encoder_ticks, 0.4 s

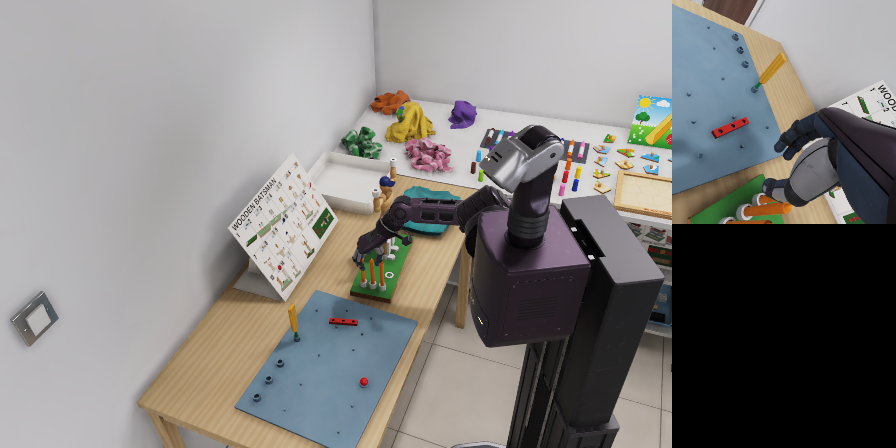R joints -38 40 38 102 69 -53 -32, 286 -466 165, 2 -4 -100, 99 11 1, 29, tips 12 18 104, 20 60 105, 5 60 105, -8 34 55, -18 32 50. Torso joints 791. Base. Camera 392 758 1335, -1 -77 -63, -99 8 -8
1615,2508,2480,3207,2828,1444,1682,29,12,18,104,20,60,105,5,60,105,-8,34,55,-18,32,50,791,0,0,2048

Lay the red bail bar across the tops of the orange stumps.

1688,2426,2444,3275,2562,1416,1976,29,13,18,104,20,60,105,5,60,105,-8,34,55,-18,32,49,791,0,0,2048
